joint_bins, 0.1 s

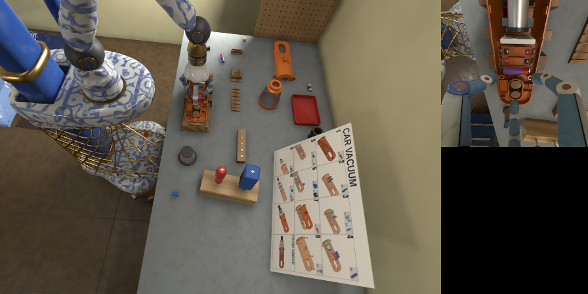R joints -27 15 -25 125 -3 42 33, 413 -10 880, -1 -14 -99, 88 -48 6, 63, tips 0 -41 147, 35 21 146, -33 19 146. Torso joints 470. Base. Camera 471 -567 1582, 6 44 -90, 100 5 8

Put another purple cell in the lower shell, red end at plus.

128 128 128 128 128 128 128 113 128 129 128 128 128 128 128 128 128 128 128 128 128
